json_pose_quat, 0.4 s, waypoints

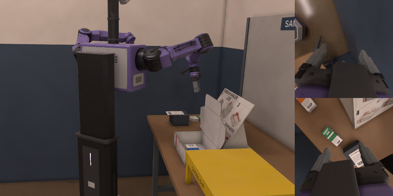R 535 -339 232, -2 -22 -98, -97 -21 7, 82. L 612 249 358, 26 13 -96, 95 12 28, 94. Base. Camera -1205 -907 603, 85 47 -24, 48 -87 2
{"right": {"position": [0.535, -0.339, 0.232], "rotation": [0.093, 0.777, -0.620, 0.061], "gripper": 0.082}, "left": {"position": [0.612, 0.249, 0.358], "rotation": [0.056, 0.648, 0.747, 0.138], "gripper": 0.094}, "base": [0.000, 0.000, 0.000]}

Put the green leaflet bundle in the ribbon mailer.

{"right": {"position": [0.584, -0.345, 0.124], "rotation": [0.026, 0.902, -0.431, 0.021], "gripper": 0.085}, "base": [0.000, 0.000, -0.001]}
